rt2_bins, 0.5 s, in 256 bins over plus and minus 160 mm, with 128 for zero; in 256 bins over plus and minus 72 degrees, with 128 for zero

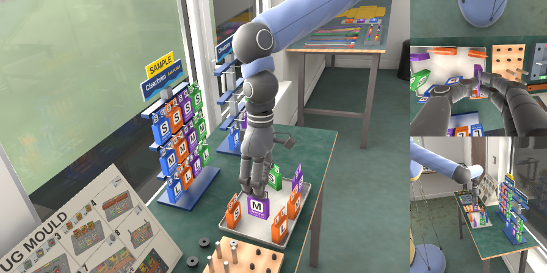R 657 -67 148, 0 13 -99, -7 99 13, 0, tips 0 -11 176, 15 11 178, -15 10 178. Base. Camera 325 494 692, 57 -65 -50, -80 -59 -13

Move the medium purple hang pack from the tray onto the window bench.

0 128 128 156 128 128 128 255 128 128 128 128 127 128 128 127 128 128 128 128
